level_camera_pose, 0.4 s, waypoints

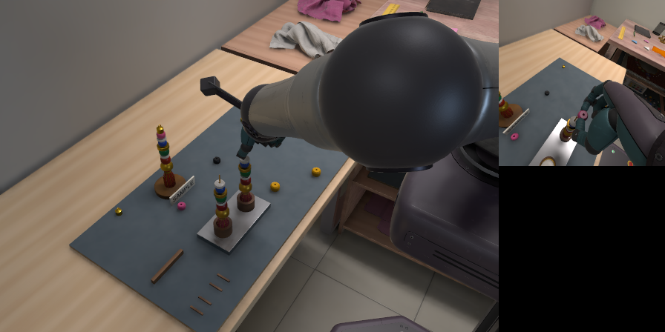R -8 562 649, -31 94 14, 41 0 91, 6, tips 18 32 106, 18 60 108, 7 45 63, -10 43 56, -22 42 51. Base. Camera 1512, 0 68 73, 100 1 0
R498641412469594514541500591006t500500500i500500500m500500500r500500500l500500500 B500500500

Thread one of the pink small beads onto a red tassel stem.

R496642413469594514541500591000t500505498i501494497m500499501
